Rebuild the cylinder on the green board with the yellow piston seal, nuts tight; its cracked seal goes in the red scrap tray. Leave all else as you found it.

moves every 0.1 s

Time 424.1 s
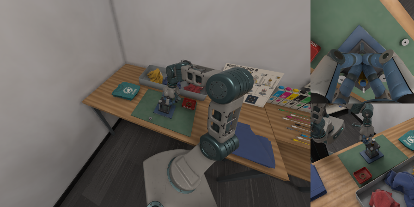C550 R524639374500600500414500551006t500487657i513500658m500513657r488500657e556549314

R501503500500556500500
R501503500500556500500
R501503500499556500500
R500503500499556500500i499500499
R500503500500556500500
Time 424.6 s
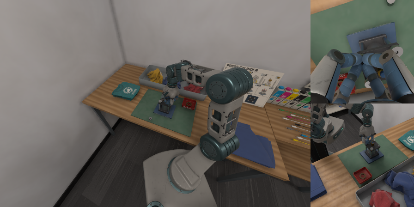C550 R524639374500600500497500600006t500487657i513500658m500513657r488500657e556549314

R500503500500556500500
R500502499500556500500
R500502499499556500500t500501500i499500500e501503500
R500502500500556501500
R500502500500555501500i500500501
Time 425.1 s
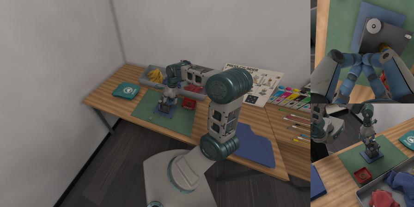C550 R524639374500600500583500555006t500487657i513500657m500513657r488500657e556549314

R500502500500556500500r499500500
R500502500500556500500
R500502500500556500500t500500501
R500502500499556500500
R500502500499544500500t500501500
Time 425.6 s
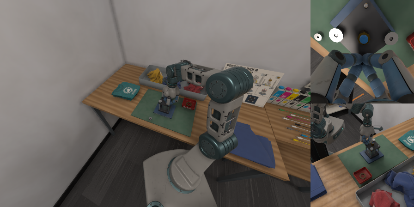C550 R524639374500600500595500468006t500488658i512500658m500513657r487500657e556548314

R500503500500522500500t500499500
Rt500499500r501500500
R501502499i501500500
hold
hold
R501497500
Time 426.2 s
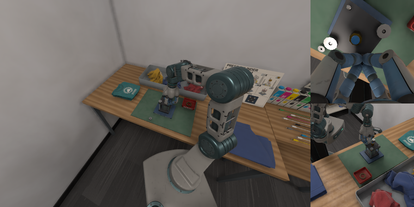C550 R524639374500600500582501442006t500487658i513500657m500512657r487500657e556548314

R500493500500497500500
R500494500500479500500
R500498500500458500500i499500500
R500500500500447500500
R500500500500445500500e502503499
